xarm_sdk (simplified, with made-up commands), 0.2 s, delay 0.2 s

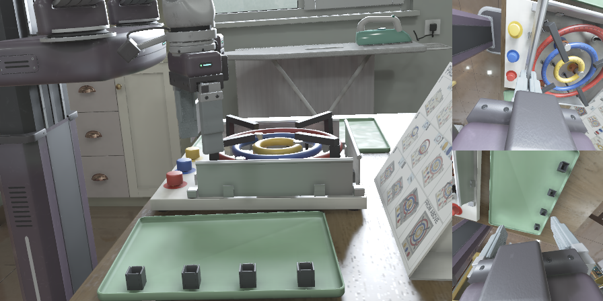R 291 -362 201, 0 0 -100, 48 -88 0, 94. L 243 11 201, 1 1 -100, 100 -4 0, 8. Base. Camera 416 -1059 383, -12 95 -28, 99 10 -7
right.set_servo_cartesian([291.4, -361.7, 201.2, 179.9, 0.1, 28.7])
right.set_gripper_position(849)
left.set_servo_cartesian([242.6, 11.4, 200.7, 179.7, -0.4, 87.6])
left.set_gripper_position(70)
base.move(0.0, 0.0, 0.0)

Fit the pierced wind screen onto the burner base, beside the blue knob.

right.set_servo_cartesian([292.0, -361.7, 200.9, 180.0, 0.1, 28.7])
left.set_servo_cartesian([235.9, -9.5, 133.8, 179.9, 0.2, 87.6])
left.set_gripper_position(0)
